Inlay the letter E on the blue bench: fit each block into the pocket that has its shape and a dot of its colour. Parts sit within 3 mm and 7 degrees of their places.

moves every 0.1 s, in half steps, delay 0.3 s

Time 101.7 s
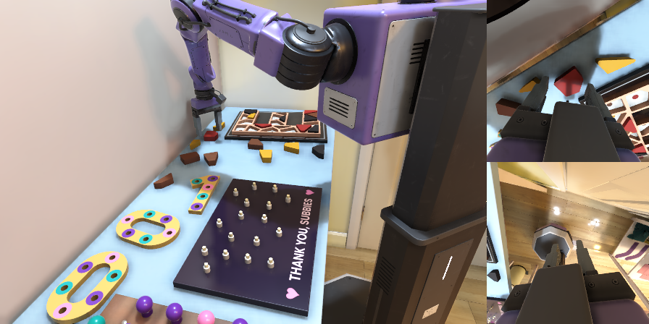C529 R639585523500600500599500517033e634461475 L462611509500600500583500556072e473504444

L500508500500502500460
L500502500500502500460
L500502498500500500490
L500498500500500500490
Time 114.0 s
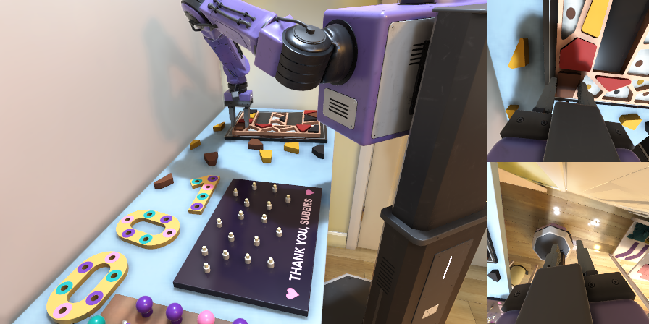C529 R639585523500600500599500517033e634461475 L490609516500600500596500474043e478504450

L374490435501532514500
L365498430501534514500
L367506431501534514500
L378514435499534510500e455524426
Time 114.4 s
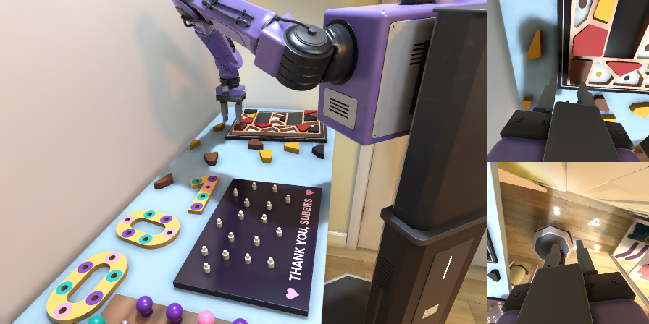C529 R639585523500600500599500517033e634461475 L481603512498600501594503466039e473501442

L399524447499530508500e463530441
L422530459498524504500
L452536474
L475536486
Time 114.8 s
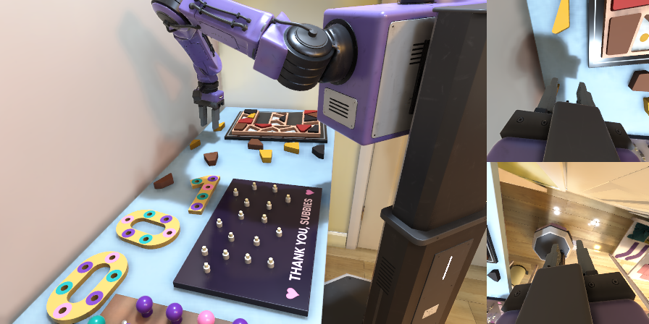C529 R639585523500600500599500517033e634461475 L459604501491600503585509448039e463504427

L490530495
L498524498
hold
hold
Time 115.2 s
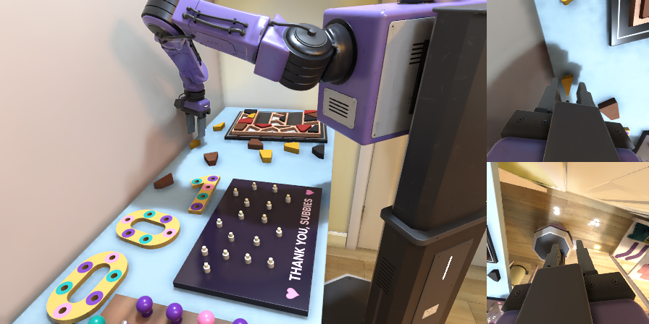C529 R639585523500600500599500517033e634461475 L451609497490599503580510441039e461507425

hold
hold
hold
L500514500
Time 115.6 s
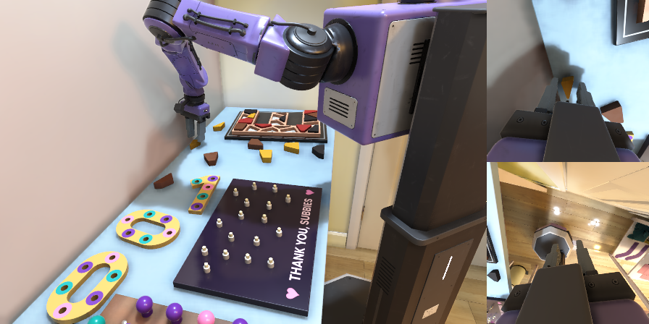C529 R639585523500600500599500517033e634461475 L451611496490599503580510441039e461508426

L500528500
L500528500
L498520502500500500461
hold
L500502500
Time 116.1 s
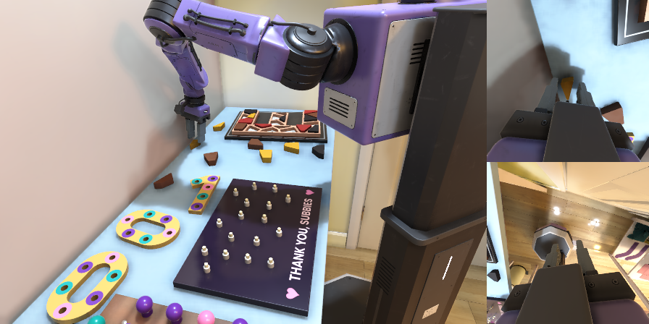C529 R639585523500600500599500517033e634461475 L451613496490599503580510441039e461509427

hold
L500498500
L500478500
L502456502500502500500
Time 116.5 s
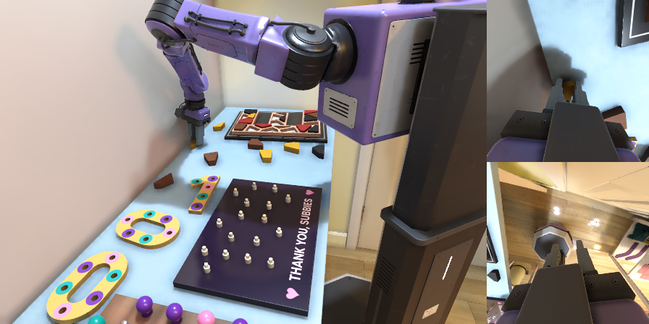C529 R639585523500600500599500517033e634461475 L451615497490599503580510441023e461510428

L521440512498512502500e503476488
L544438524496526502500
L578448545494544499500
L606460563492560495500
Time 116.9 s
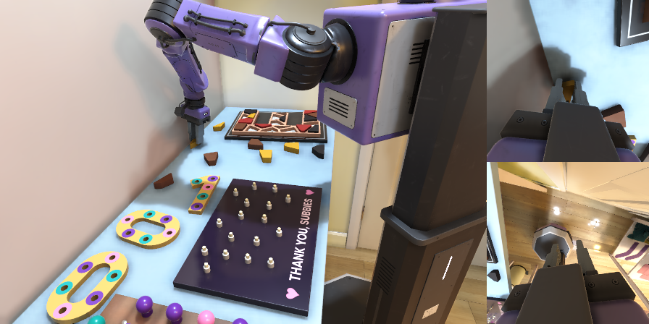C529 R639585523500600500599500517033e634461475 L451613497490599503580510441023e461508427

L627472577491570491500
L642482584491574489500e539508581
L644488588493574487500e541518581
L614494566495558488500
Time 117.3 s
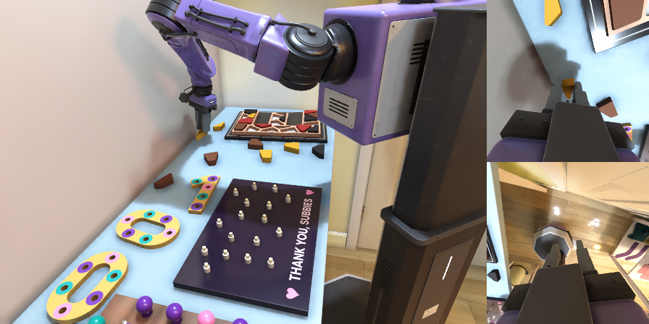C529 R639585523500600500599500517033e634461475 L462604503491600502565508424016e465505432

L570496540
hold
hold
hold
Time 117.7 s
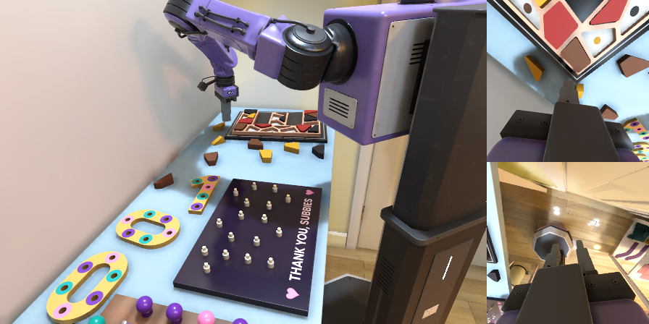C529 R639585523500600500599500517033e634461475 L482602515497600500534501406000e470507443

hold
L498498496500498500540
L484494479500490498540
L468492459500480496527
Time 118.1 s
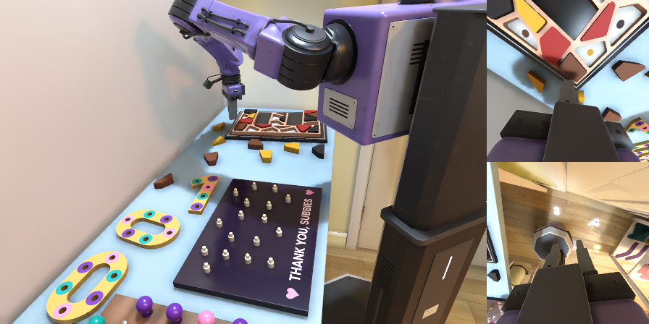C529 R639585523500600500599500517033e634461475 L484602516498600500530501405000e471507443

L448502432500466496500
L434520417500456498500
L439534421500456500500
L450544438500464500500e474510454
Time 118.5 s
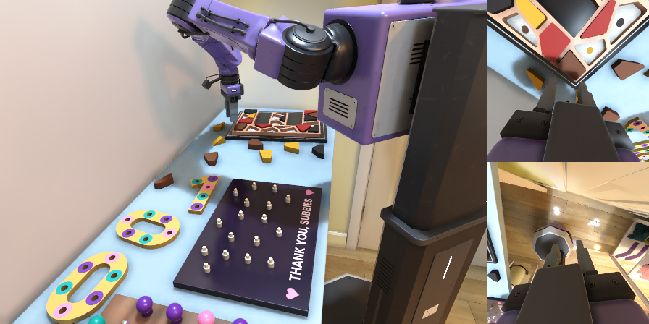C529 R639585523500600500599500517033e634461475 L483601514499600500534501406042e469506441

L470542460498476500500e484516477
L486536479
L495524492
L498514498
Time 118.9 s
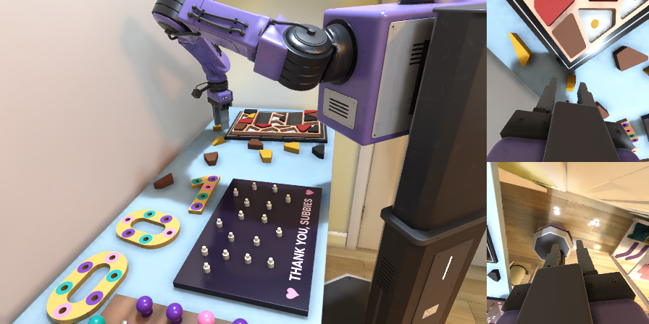C529 R639585523500600500599500517033e634461475 L474605503500600501553501415042e464506432

hold
hold
hold
hold
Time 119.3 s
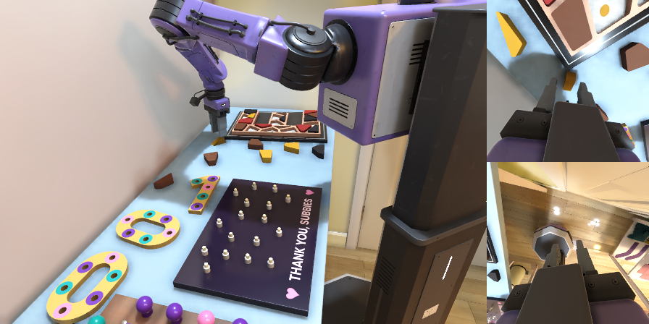C529 R639585523500600500599500517033e634461475 L472609500500600500558500418042e463508431

L500508500500504500500
L500518500500508500500
L500522502
L498522502
L498516504
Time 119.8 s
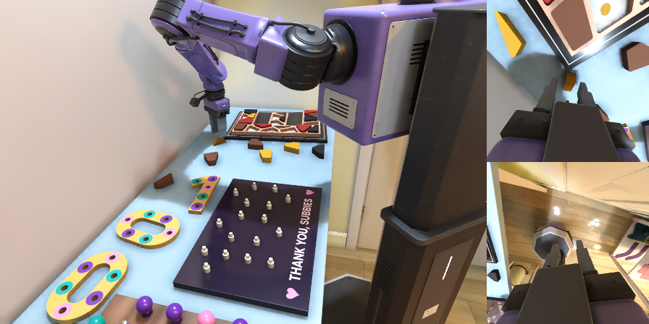C529 R639585523500600500599500517033e634461475 L472610500500600500557500418042e463508431

L496508504
L495500508
L493494511
L491490513
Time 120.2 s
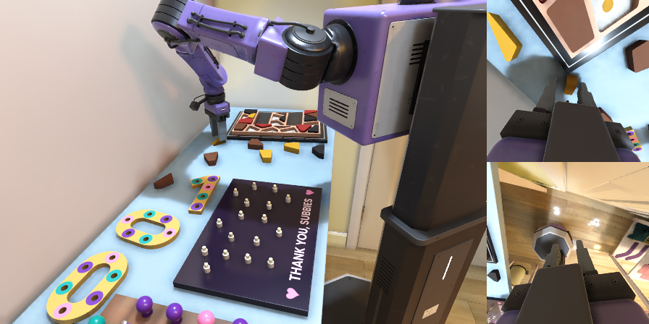C529 R639585523500600500599500517033e634461475 L471613501500600499555500416042e463510433

L491488513
L491488513
L491490515
L491492515
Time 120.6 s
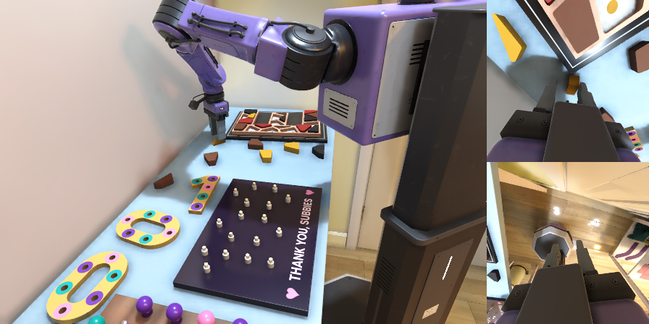C529 R639585523500600500599500517033e634461475 L470613502500600500555500416042e464510433

L489494517
L489498517
L489500517
L489502515
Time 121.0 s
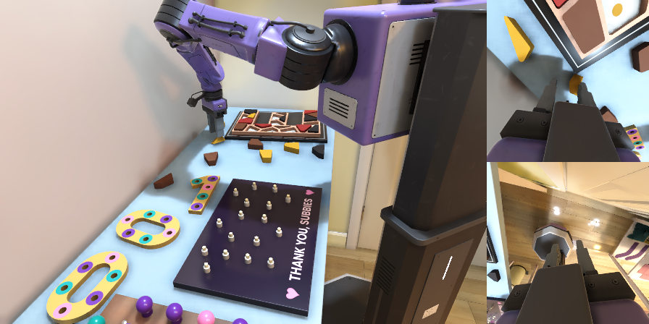C529 R639585523500600500599500517033e634461475 L469611505500600499555500416042e464510435

L489502515
hold
hold
L507498487
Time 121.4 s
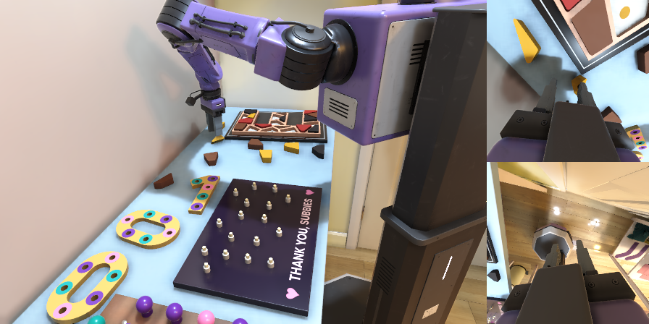C529 R639585523500600500599500517033e634461475 L467611507500600500555500416042e465511436

L518494472e490490475
L519494470
hold
hold
